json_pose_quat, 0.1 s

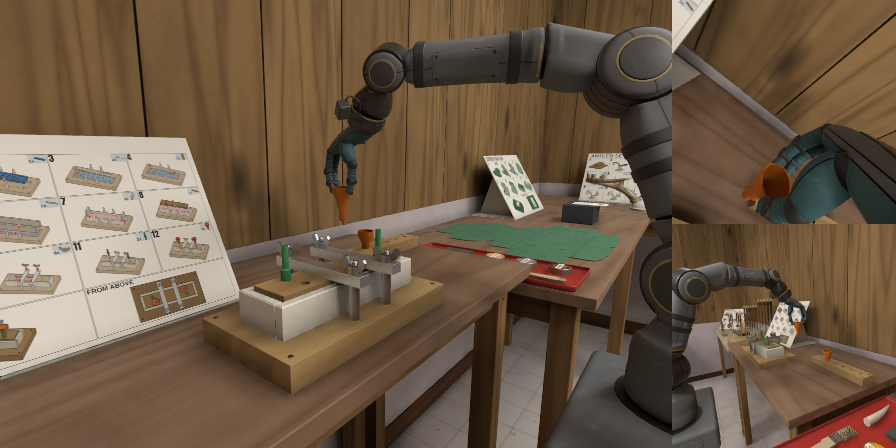R 558 70 175, 0 0 -100, 97 -25 0, 29, tips 12 17 104, 20 59 105, 6 59 105. Base. Camera 90 598 238, 66 -72 -18, -74 -67 -1
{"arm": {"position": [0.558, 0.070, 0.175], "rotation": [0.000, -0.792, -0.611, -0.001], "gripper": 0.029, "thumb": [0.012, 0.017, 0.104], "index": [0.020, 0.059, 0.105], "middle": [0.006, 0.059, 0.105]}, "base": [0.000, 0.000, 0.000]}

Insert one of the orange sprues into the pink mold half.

{"arm": {"position": [0.519, 0.135, 0.185], "rotation": [0.002, -0.792, -0.611, 0.001], "gripper": 0.014, "thumb": [0.013, 0.026, 0.103], "index": [0.020, 0.054, 0.104], "middle": [0.006, 0.056, 0.104]}}
